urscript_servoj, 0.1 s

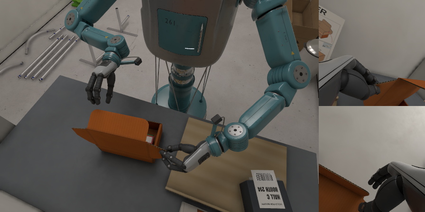R joints 46 47 -64 130 -32 -68 91, 539 -147 1007, 78 18 -60, 62 -9 78, 46, tips 15 16 125, 21 77 126, 4 77 125. L joints 55 38 -59 77 125 -23 8, 616 96 937, -2 -95 -31, -100 2 0, 0, tips 15 -40 124, 21 -51 126, 4 -52 124. Torso joints 288. Base. Camera 784 156 1499, -49 -20 -85, -34 94 -3
servoj([0.7949, 0.8247, -1.1248, 2.2728, -0.5554, -1.1784, 1.5909]) # right
rq_move(134) # right
set_thumb([0.015, 0.016, 0.125]) # right
set_index([0.021, 0.077, 0.126]) # right
set_middle([0.004, 0.077, 0.125]) # right
servoj([0.9655, 0.6699, -1.0267, 1.3415, 2.1873, -0.3974, 0.1431]) # left
rq_move(255) # left
set_thumb([0.015, -0.040, 0.124]) # left
set_index([0.021, -0.051, 0.126]) # left
set_middle([0.004, -0.052, 0.124]) # left
set_torso([0.288])
set_base([0.000, 0.000, 0.0000])

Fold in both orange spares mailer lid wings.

servoj([0.7994, 0.9883, -1.0663, 2.3238, -0.3747, -1.0445, 1.7103]) # right
set_thumb([0.015, 0.016, 0.124]) # right
servoj([0.9645, 0.6686, -1.0253, 1.3386, 2.1879, -0.4003, 0.1400]) # left
set_thumb([0.021, -0.081, 0.100]) # left
set_index([0.018, -0.021, 0.108]) # left
set_middle([0.005, -0.043, 0.119]) # left
